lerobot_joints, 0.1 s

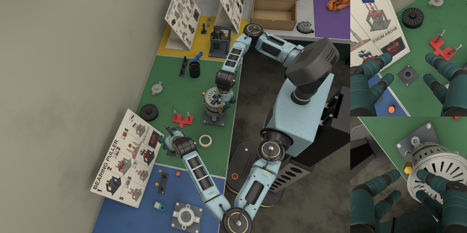R joints 94 18 -85 111 -83 99 -71, 345 -5 197, -2 -8 -100, 96 -27 0, 23, tips 19 -20 131, 19 20 131, -19 19 131, -19 -20 131. L joints 81 91 -75 126 -95 53 -77, 494 299 236, 61 -28 -74, -42 -91 0, 47, tips 19 32 131, 19 -32 131, -19 -32 131, -19 32 131. Torso joints 707. Base. Camera 168 585 1198, 32 -36 -88, -87 -48 -12
{"right_j1.pos": 93.5, "right_j2.pos": 17.8, "right_j3.pos": -85.1, "right_j4.pos": 111.3, "right_j5.pos": -83.4, "right_j6.pos": 98.9, "right_j7.pos": -70.6, "right_grip.pos": 21, "right_thumb_x.pos": 18.6, "right_thumb_y.pos": -19.7, "right_thumb_z.pos": 130.9, "right_index_x.pos": 18.6, "right_index_y.pos": 19.5, "right_index_z.pos": 130.9, "right_middle_x.pos": -18.6, "right_middle_y.pos": 19.4, "right_middle_z.pos": 130.7, "right_ring_x.pos": -18.6, "right_ring_y.pos": -19.9, "right_ring_z.pos": 130.7, "left_j1.pos": 80.8, "left_j2.pos": 91.2, "left_j3.pos": -75.5, "left_j4.pos": 126.0, "left_j5.pos": -95.2, "left_j6.pos": 52.7, "left_j7.pos": -77.5, "left_grip.pos": 42, "left_thumb_x.pos": 18.7, "left_thumb_y.pos": 31.9, "left_thumb_z.pos": 131.3, "left_index_x.pos": 18.6, "left_index_y.pos": -31.6, "left_index_z.pos": 131.1, "left_middle_x.pos": -18.6, "left_middle_y.pos": -32.0, "left_middle_z.pos": 131.1, "left_ring_x.pos": -18.6, "left_ring_y.pos": 32.2, "left_ring_z.pos": 131.0, "t1.pos": 706.8, "forward.pos": 0.0, "left.pos": 0.0, "turn_left.pos": 0.0}

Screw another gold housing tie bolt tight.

{"right_j1.pos": 91.8, "right_j2.pos": 18.1, "right_j3.pos": -87.1, "right_j4.pos": 111.9, "right_j5.pos": -84.5, "right_j6.pos": 96.7, "right_j7.pos": -55.0, "right_grip.pos": 10, "right_thumb_x.pos": 18.6, "right_thumb_y.pos": -14.7, "right_thumb_z.pos": 130.9, "right_index_x.pos": 18.6, "right_index_y.pos": 14.5, "right_index_z.pos": 130.9, "right_middle_x.pos": -18.6, "right_middle_y.pos": 15.4, "right_middle_z.pos": 130.7, "right_ring_x.pos": -18.6, "right_ring_y.pos": -15.9, "right_ring_z.pos": 130.7, "left_j1.pos": 80.8, "left_j2.pos": 91.2, "left_j3.pos": -75.5, "left_j4.pos": 126.0, "left_j5.pos": -95.2, "left_j6.pos": 52.7, "left_j7.pos": -77.4, "left_grip.pos": 42, "left_thumb_x.pos": 18.7, "left_thumb_y.pos": 31.6, "left_thumb_z.pos": 131.6, "left_index_x.pos": 18.6, "left_index_y.pos": -31.8, "left_index_z.pos": 131.2, "left_middle_x.pos": -18.6, "left_middle_y.pos": -32.3, "left_middle_z.pos": 131.4, "left_ring_x.pos": -18.6, "left_ring_y.pos": 32.5, "left_ring_z.pos": 131.3, "t1.pos": 706.8, "forward.pos": 0.0, "left.pos": 0.0, "turn_left.pos": 0.0}
